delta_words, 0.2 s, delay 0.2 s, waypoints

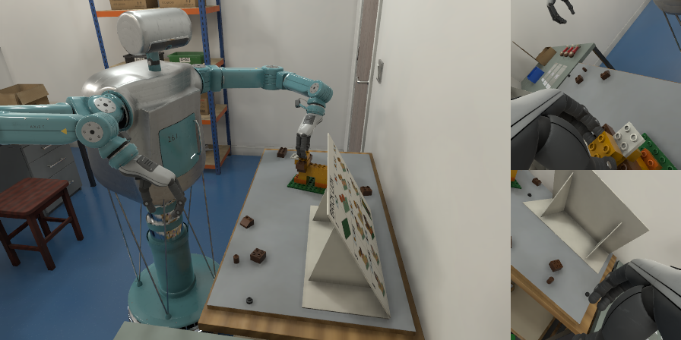R -226 434 647, 0 100 0, 98 0 -18, 43, tips 15 18 125, 21 76 125, 4 76 125. L 156 515 1099, -1 100 -2, 45 2 89, 26, tips 15 -26 124, 21 -67 125, 4 -67 125. Base. Camera 659, -2 47 88, 100 4 0

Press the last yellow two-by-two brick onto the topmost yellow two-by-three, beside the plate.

R right 0i500500500m500500500 L right 1 up 1 away 1 close 14t502479493i500514496m500508497 B500500500
